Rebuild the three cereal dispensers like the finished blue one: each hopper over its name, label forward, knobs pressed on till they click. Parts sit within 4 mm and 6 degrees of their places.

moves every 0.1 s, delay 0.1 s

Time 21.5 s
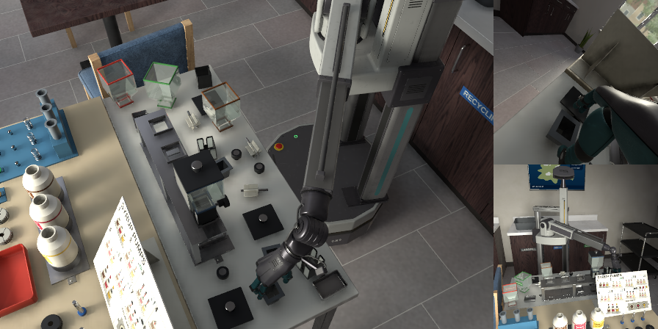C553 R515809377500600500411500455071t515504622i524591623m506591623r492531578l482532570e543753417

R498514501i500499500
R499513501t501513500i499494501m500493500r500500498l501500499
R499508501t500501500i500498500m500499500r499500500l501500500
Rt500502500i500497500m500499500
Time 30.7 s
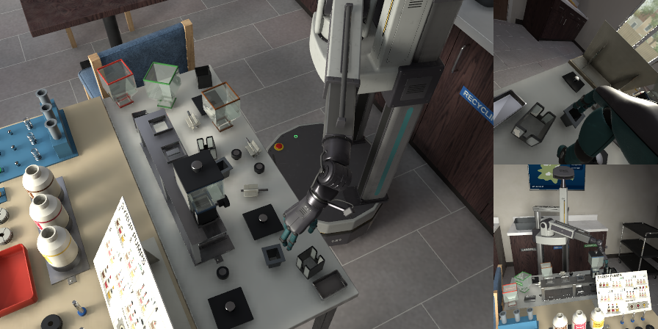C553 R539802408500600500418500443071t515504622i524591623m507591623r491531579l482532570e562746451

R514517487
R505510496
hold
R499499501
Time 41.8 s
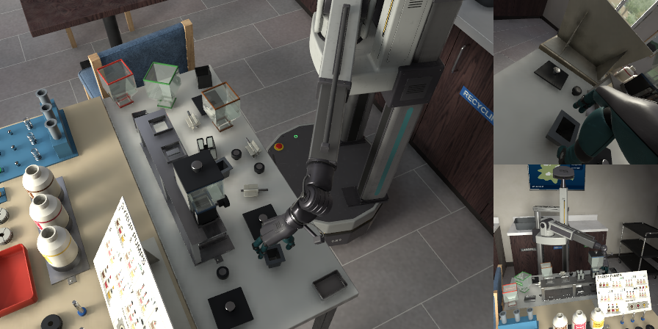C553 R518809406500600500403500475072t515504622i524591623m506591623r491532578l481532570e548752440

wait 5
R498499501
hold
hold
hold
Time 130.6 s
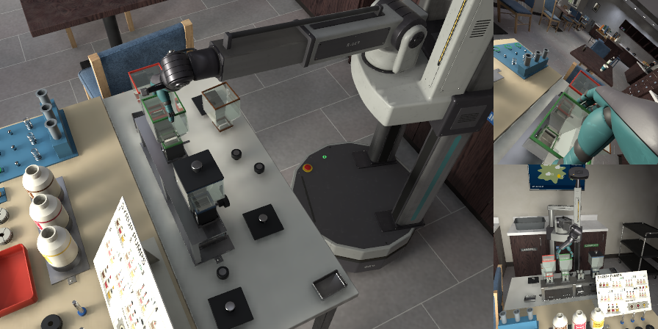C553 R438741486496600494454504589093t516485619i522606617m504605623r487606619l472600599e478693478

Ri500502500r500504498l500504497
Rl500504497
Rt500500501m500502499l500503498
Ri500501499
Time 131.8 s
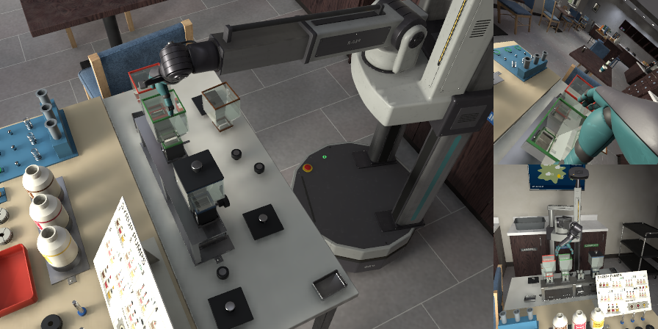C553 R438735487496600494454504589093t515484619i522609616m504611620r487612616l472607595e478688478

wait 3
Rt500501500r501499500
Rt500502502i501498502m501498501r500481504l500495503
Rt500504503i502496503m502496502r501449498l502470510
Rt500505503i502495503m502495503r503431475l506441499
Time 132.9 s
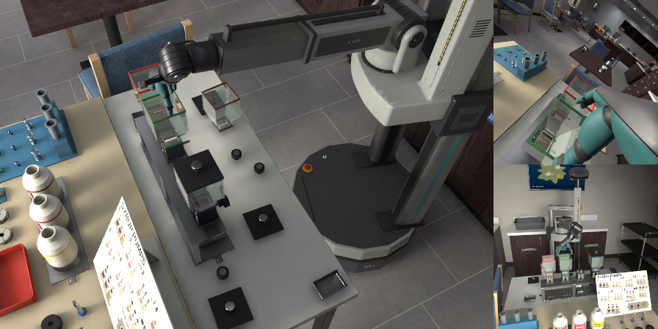C553 R438735487496600494454504589093t515490622i524604619m506606623r491533584l481534577e478688478

R500498502r500498494
R502489506500498500500l501499497
R505480514501496500500t500502500i500498500m500498500
R510481529501492500500t500506500i500495501m500494500
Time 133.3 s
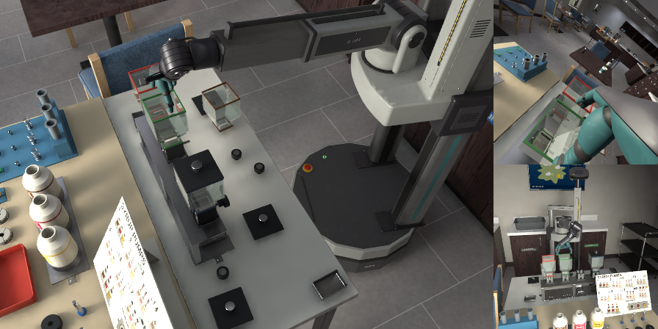C553 R439730489496600494451503587093t515491622i524603619m506605623r491532579l482532571e479684481

R515489543501488500500t500509500i500493502m500491500
R518499550501486500500t500510500i500491503m500490500
R517508551501486500500t500511500i500490503m500489500
R514517550501485500500t500511500i500490502m500489500
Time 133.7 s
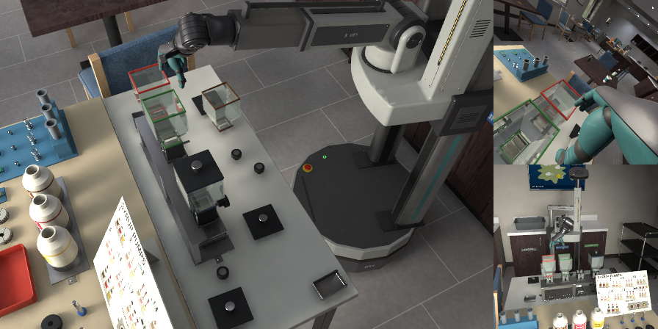C553 R446728506497600495437502578079t515501622i524594622m506595623r491531579l482532570e488683496

R511524548501483500500t500511500i500491501m500489500
R506531545502482500500t500508500i500491500m500489500
R501536541502482501500t500506500i500491500m500489500
R494541535502481501500t500505500i500490500m500489500
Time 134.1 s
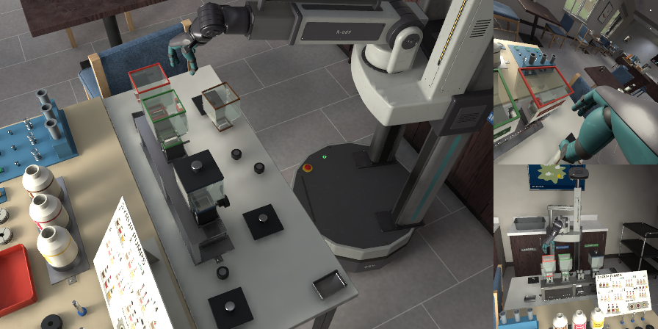C553 R450742528498600496417500556051t515514622i524580623m506579623r491531579l482532570e499696523

R488544529502480501500t500505500i500490500m500489500
R480547524501480501500t500506500i500489500m500490500
R474547519501480501500t500507500i500493500m500495500
R468546515501480501500t500507500i500494500m500496500
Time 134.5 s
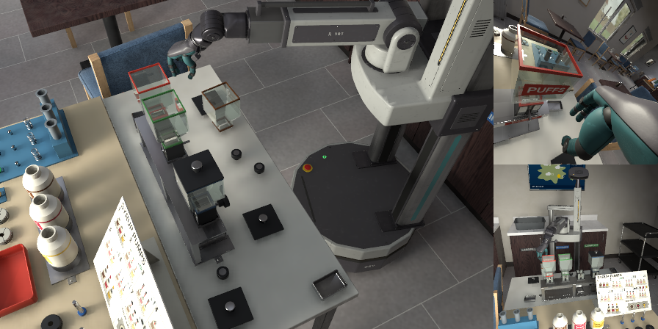C553 R444759538498600498406499533033t515520622i524569623m506567623r491531579l482532570e498708534

R465545512501481501500t500508500
R462543511501482502500t500505500
R460542510500482502500t500505500
R458541510500483502500t500505498i499497499m500497499r500500498
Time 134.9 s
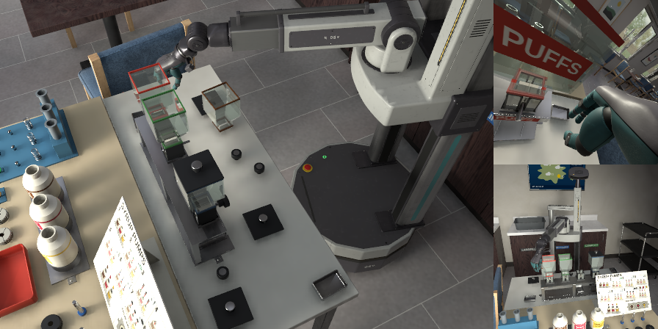C553 R427780543497600499400497501021t515528622i524565623m506564623r491531579l482532570e481728548

R458540511500484501500t500502500i500500499m501500500r500500499
R460542512500484501500i500501500
R464544513500485502500
R470547511500487502500m500501500
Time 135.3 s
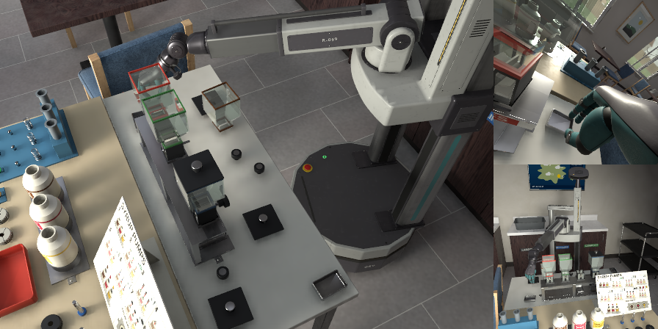C553 R411798549496600499402496478019t515530622i524565623m507564623r491532578l482532570e463744558

R478548509500489501500
R487543505500492501500
R494534502
R498519500500498500500
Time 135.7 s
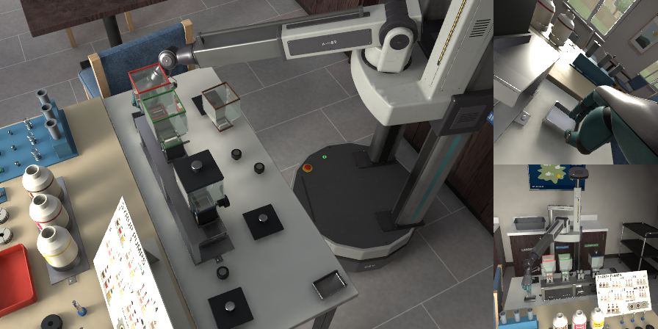C553 R405816552495600499406495467019t515530622i524565623m507565623r491532578l482532570e456760563

hold
hold
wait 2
R500500499
R500500498
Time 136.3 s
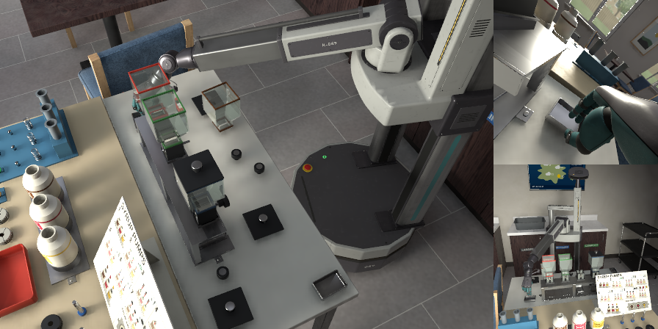C553 R405817551495600499406495466019t515530622i524565623m507565623r491532578l482532570e455761563

hold
hold
hold
R500508500499500500500t500504500i500496500m500497500
R501516500t500505499i500498500m500499500
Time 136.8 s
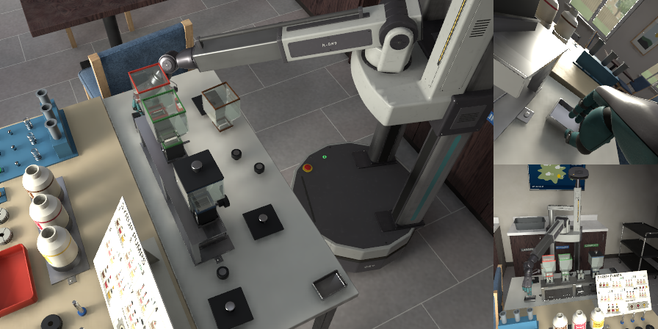C553 R405818551495600499406495466019t515530622i524565623m507565623r491532578l482532570e455762563

R501518501t501511496i499495499m499495498r500499497l501500498
R500515501t500501500i500499500m500498500r500500499l500500501
R499508500t500504498i500497499m500497499r500500499l501500500
Rt501510496i499494498m500495498r500499496l501500497
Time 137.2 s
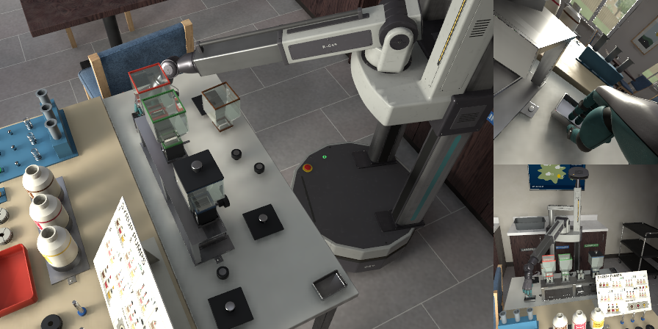C553 R405824551495600498406495466008t516537621i523561622m506561622r491531577l482532570e455768563

Rt499497501i500502501m500501501r500500501l500501501
Rt500500501i500502501m500500501r500499500l500500501
Rt501506498i500497500m500497499r500499497l501500499
Rt502517493i499490497m499491496l502499496
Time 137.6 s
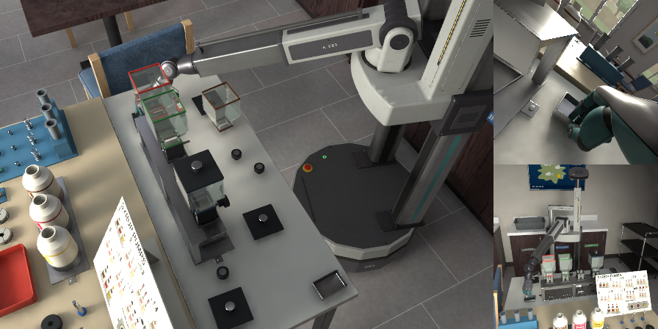C553 R405825551495600498406495466005t516539620i523560622m506559622r491531577l482532569e455768563

Rt499495502i501501500m500501501r500501502l500501502
Rt499497502i500499500m500501501r500501503
Rt500506498i499495499m500497499r500500499l501500501
Rt502516493i498491497m500492496r500499496l502499496
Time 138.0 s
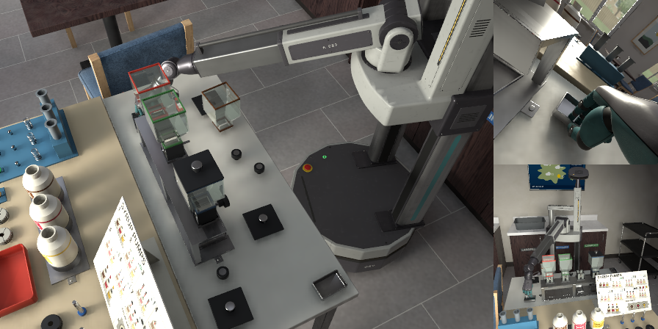C553 R405825551495600498406495466003t515540621i523558622m506558622r492531577l482532570e455768563

Rt502516492i499491497m500492496r500499496
Rt502515493i499491497m499492497r500499496l502499496
Rr500499496l501499496
Rr500499496l501499496
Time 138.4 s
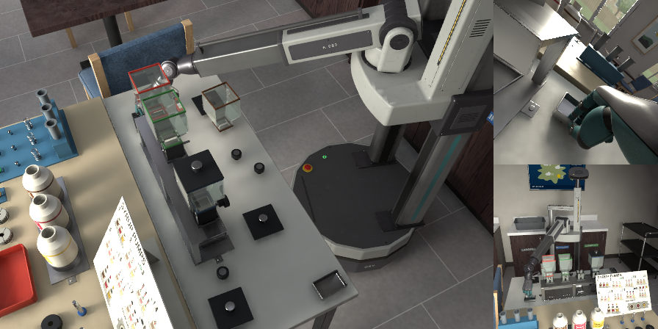C553 R405825551495600498406495466000t515543620i524556621m506556622r492529572l484530563e455768563

Rt502515493i498491497r500499496l501500497
Rr500499496l501500497
R501495501
R502486504r500499496l500500498
R507482514500498500500
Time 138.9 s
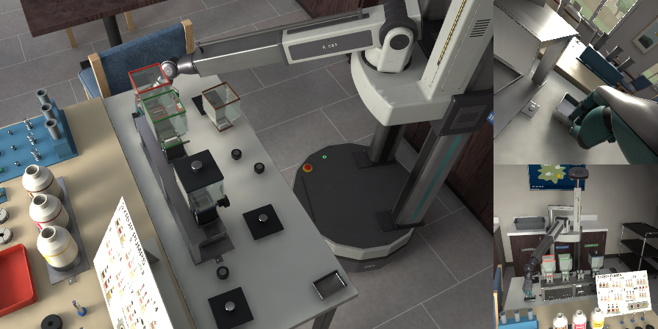C553 R405824551495600498406495466000t515543620i523555621m505556622r492528568l484530559e455767563

R515485528500497500500
R522491541500497500500r500501498l500501499
R526497547500496500500
R525500548500496500500
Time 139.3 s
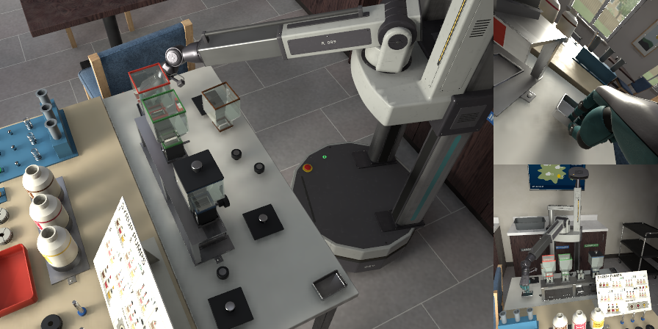C553 R412818564495600498408494462000t515543620i523556621m505556622r492528565l483530557e464761578

R523501547500497499500m500492496r499501497
R519502539500497499500
R512504526
R505504513500499500500
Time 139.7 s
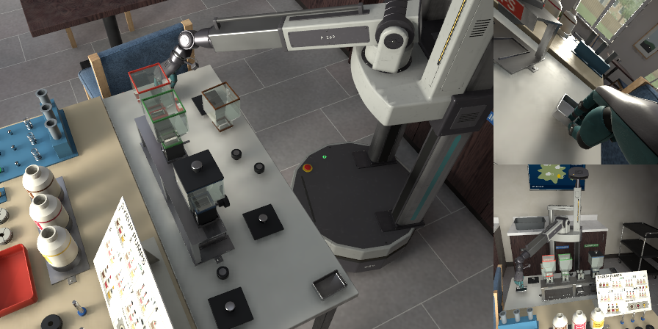C553 R421818581495600497409494458000t515543620i523556621m506556622r492529564l483531556e469762591

hold
hold
hold
R500502500499500502500
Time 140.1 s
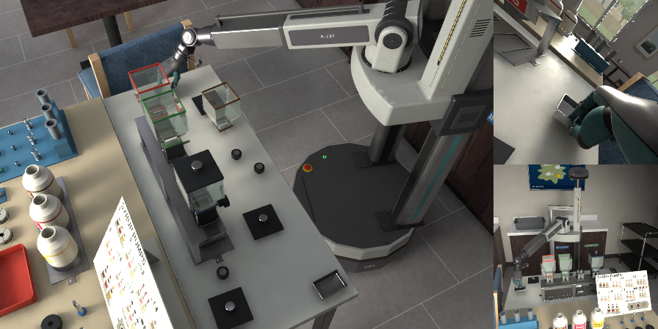C553 R422819585495600497410494457000t515543620i523556621m506556622r492529564l483531556e471763594

R501504500498500505500
R501505501497500507500
R501506501497500507500
R501506501497500507500
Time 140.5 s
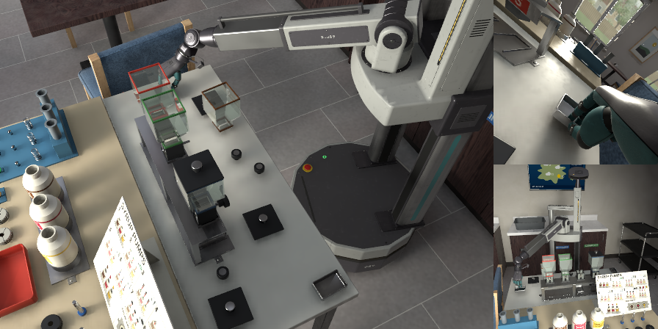C553 R422821584489599495410488457000t515543620i523556621m506556622r492529564l483531556e473766595

R501506500498500506500
R501508500498500504500
R500509500499500502500t501511496i498493498m500494497r500500499
R500506500t500504498i499498499m500498499
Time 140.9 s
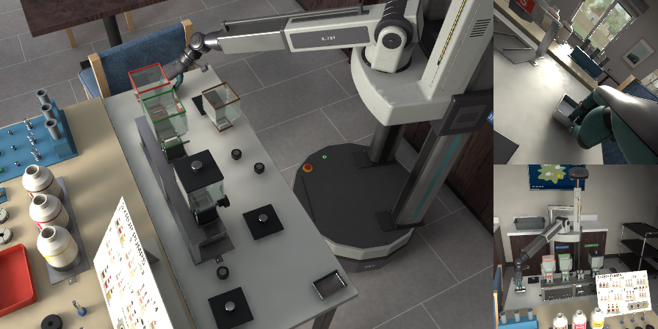C553 R423824585480598491412478458000t515543620i523556621m506556622r492529564l483531556e477772597

Rt500499500i501500500m500501500r499500500l499500500
R500501500i501501500r499500500l499500500
Rt500499500m500501500r500500499l501500500
Rt500499500i499501500m500501500r501500500l501500500
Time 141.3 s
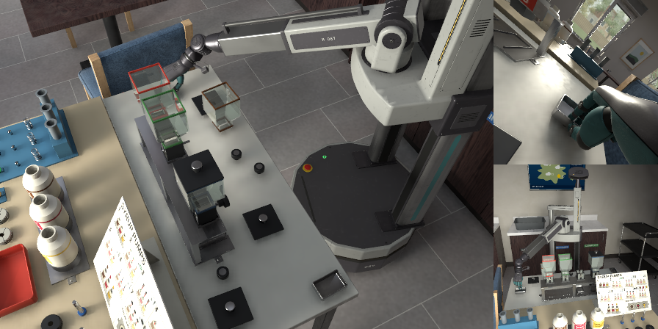C553 R423825585480598491412478458001t515541620i524557622m506558622r491529564l482531556e477772597

Rt500497500i499503501m500503500
Rt500493500i500507501m500506500r500500503l500500502
Rt500492501l500500508
Rr499501509l500499509
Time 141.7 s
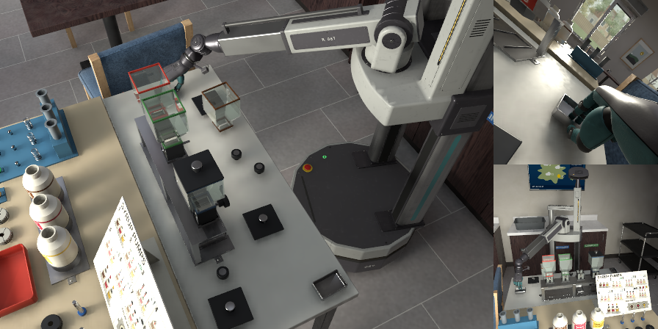C553 R423825585480598491412478458013t515535620i524563623m506563622r492529566l482531558e477772597

Rt500496501m500501501l500500506
Rt500498501r500501504
Rr500501503l500501502
Rr500501503l500501502
Rr500501504l500502506
hold
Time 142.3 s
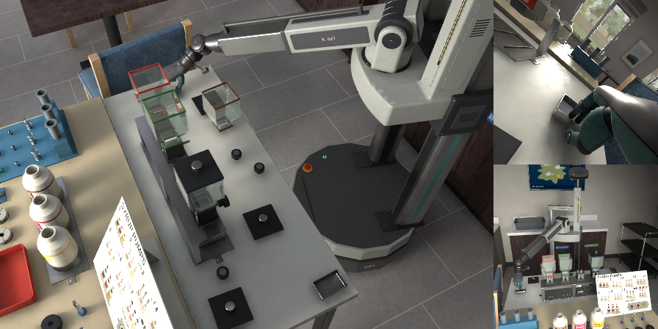C553 R423825585480598491412478458018t515531622i524564623m506564623r492530575l482531566e477772597

hold
R499488500500501500500
R499478499500504500500
R500479496500515499500
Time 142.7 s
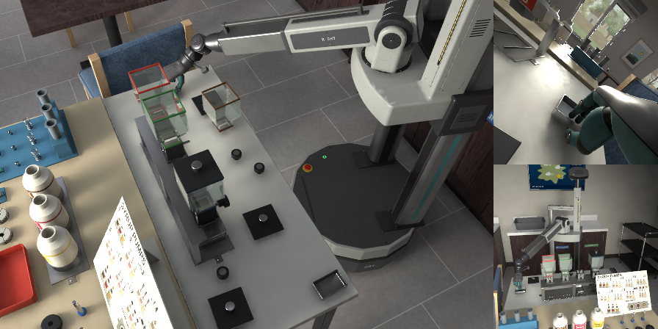C553 R423823585480598491412478458018t515531622i524564623m506564623r492531578l482532570e477771597

R499488493500526498500
R499492491501530497500
R498494490501531497500
R497495489500530498500
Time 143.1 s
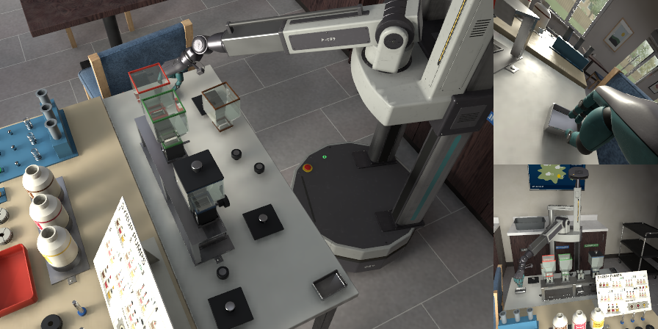C553 R423817583481598498403481488018t515531622i524564623m506564623r492531578l482533570e481764585

R497495489500529499500
R497496488500529498500
R496497488500532498500
R496498488500534498500
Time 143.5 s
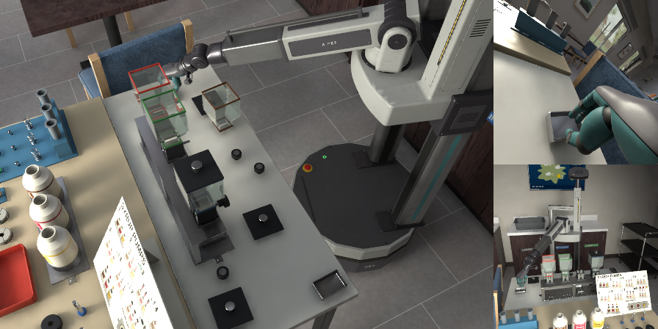C553 R422815577486599504408485536018t515531622i524564623m506564623r492531578l482533570e478761564

R497498489500534498500
R497500490499534498500
R497502490499533498500
R497505492499529498500
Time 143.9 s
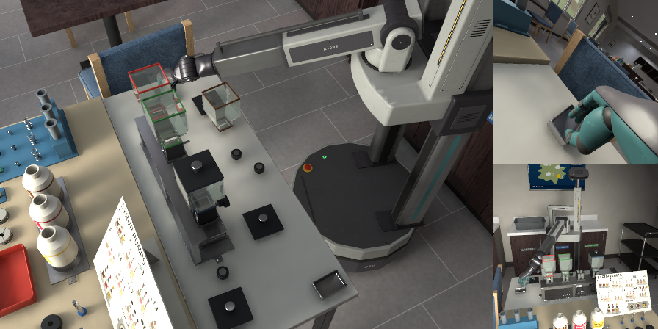C553 R421814573492599508436488576018t515531622i524564623m506564623r492531578l482533570e468760549

R498509496500520499500
R499510499500512499500
hold
hold
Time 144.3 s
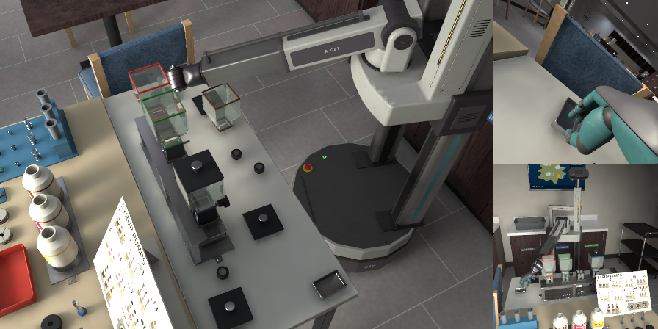C553 R421817571495599509458490590018t515531622i524564623m506564623r492531578l482533570e462763544

hold
R500508500500499500500t500503500i500497500m500497500
R500516500500498500500t501505499i500496499m500497499r500500499
R500518500500498500500t500501500i500497500m500499500
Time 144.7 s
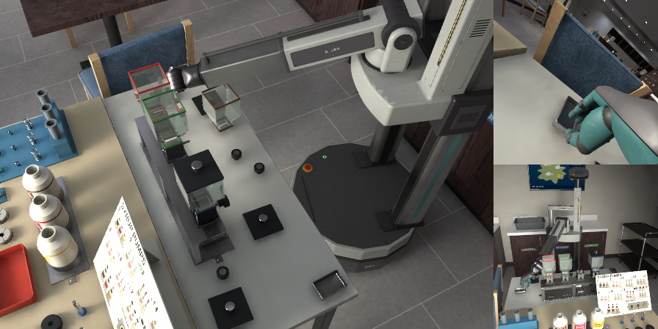C553 R421820571495599509457490590015t515532622i524563623m506563623r492531578l482533570e462765544

R500516500t500502500m500499500
R500509500t501509497i499496499m500495498r500499497l501499498
Rt500499500i500501500m500499500r499500500l500500501
Rt500498501i500501500l500500501
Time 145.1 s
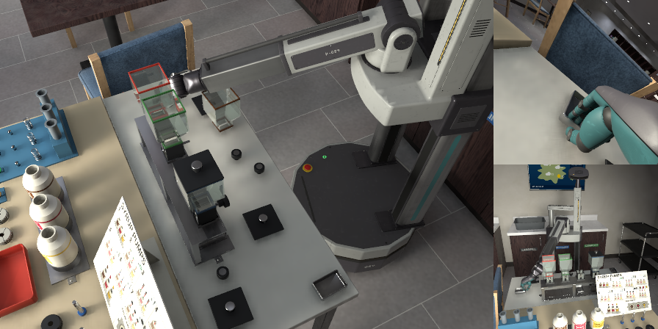C553 R421825571495599509456490589008t515536621i523560622m506560622r492531578l482532570e462769544

R500500501t499499502i501500500m500499501
Rt500503501i500499500m500496501
Rt500505500m500495500
Rt500505500i500499500m500495500
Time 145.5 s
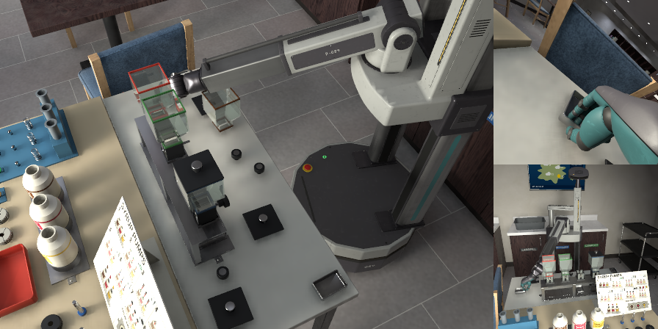C553 R421825571495599509456490589006t515537622i524560622m506557623r491531578l482532570e462769545

Rt500505500i500497500m500494500
Rt500500499i500496499m500499500
Rt500499499i500495499m500500499
Ri500496499
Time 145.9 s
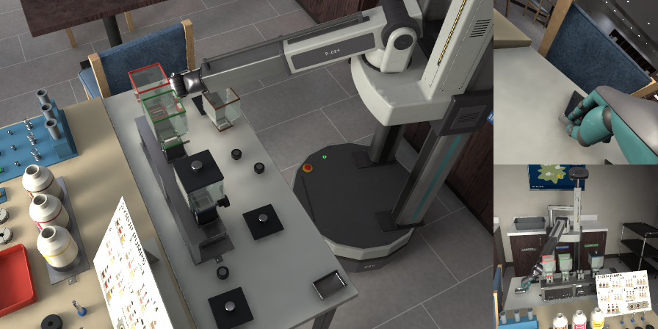C553 R421825571495599509456490589001t515539622i524556622m506555624r491531578l481532570e462769545

Ri500496499
Rt500506498i499499500m500496499
Rt502514495i499497499m500492497r501499496l501500497
Rt503521491i498493498m499490495l502499496
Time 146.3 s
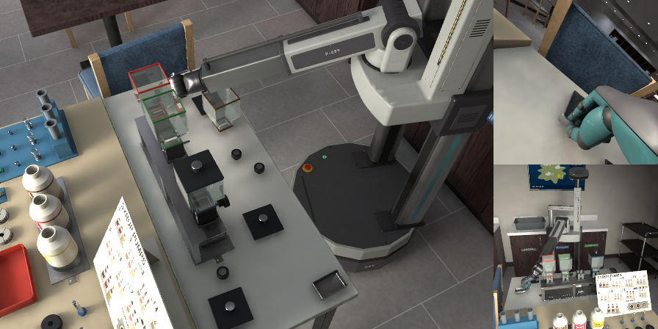C553 R421825571495599509456490589001t515538622i524554621m506554623r491531578l481532570e462769545

Rt503520491i498491497m499489495r500499496
Rr500499496l502500496
Rm499489495r500499496l502500496
Rt502520491m498489494r500499496l501499496
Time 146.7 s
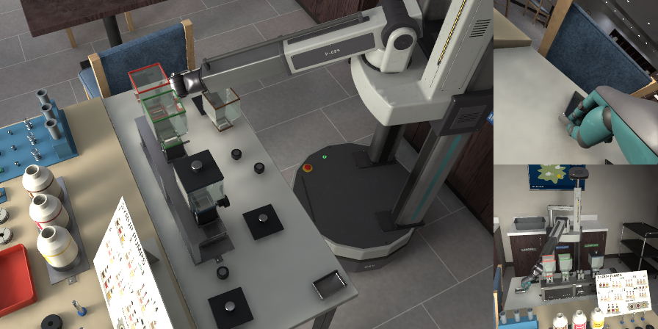C553 R421825571495599509456490589000t515541622i523554621m507553623r492530574l483531565e462769545

Rr500499496l500499496
R500492500
R500478500r500499496l501500497
R503464502r500499496
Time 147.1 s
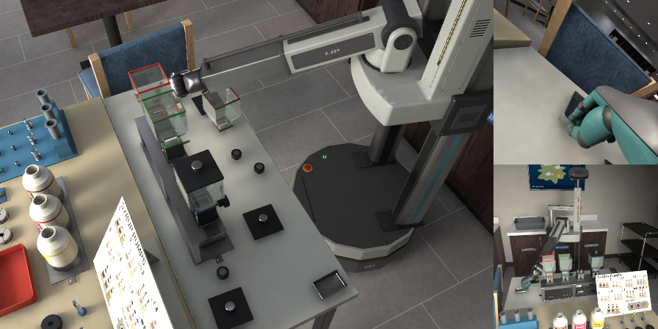C553 R421824571495599509456490589000t515540622i523554621m507553623r492529570l483530560e462768545

R507453503
R511446504r500500497l500501499
R514444504
R518445502
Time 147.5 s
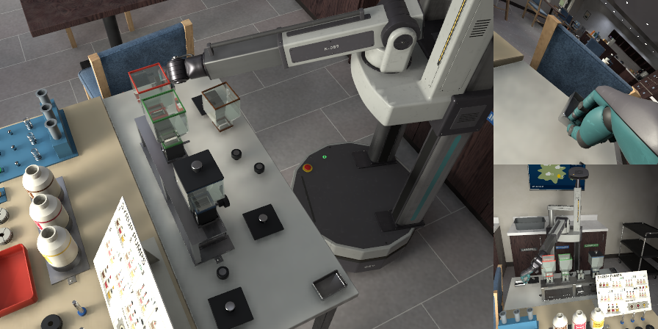C553 R425802572495599509456490589000t515540622i523554621m507553623r492528566l484531557e468746546

R522447499r500500497
R526449495
R529451489500500499500
R532457481
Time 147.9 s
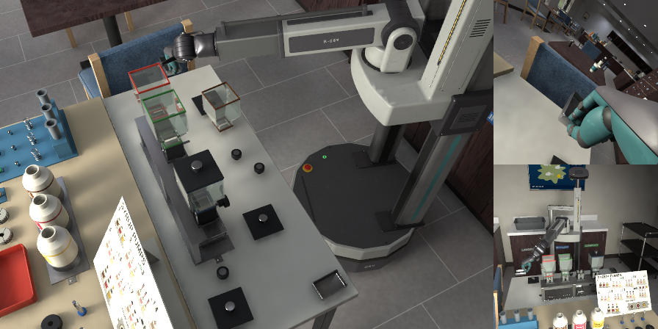C553 R435779571495599509456490589000t515540622i523554621m507553623r492528565l483531557e479727544

R534465473
R535476465500499500500
R534487457500496500500
R532498453500492499500
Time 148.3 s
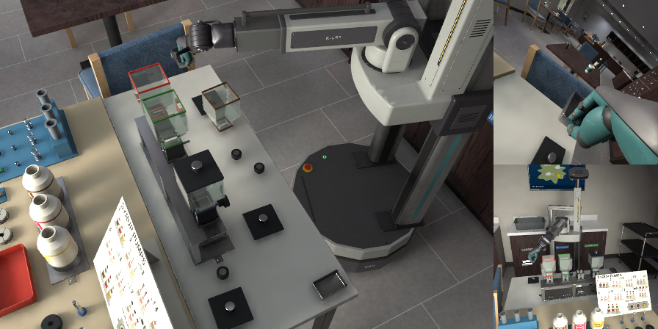C553 R450765558494599509454490588000t515540622i523554621m507553623r492528565l483531557e495717533

R528509451500488499500
R524517450500486499500
R521522449500484500500
R519526450500482500500
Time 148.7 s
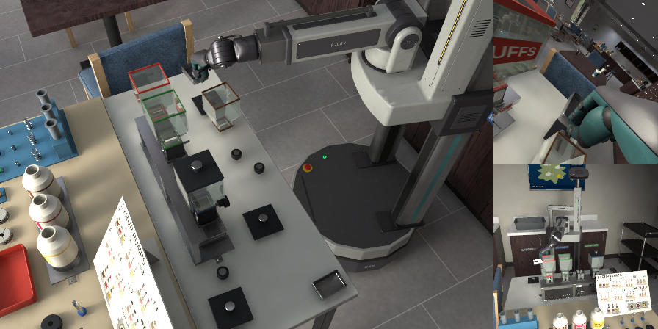C553 R462769538493599509439489579000t515540622i523554621m507553623r492528565l483531557e510722519

R516530451500481500500
R513534452500480500500
R512537454500479500500
R510539456500478500500i499493498m498488494r500501498
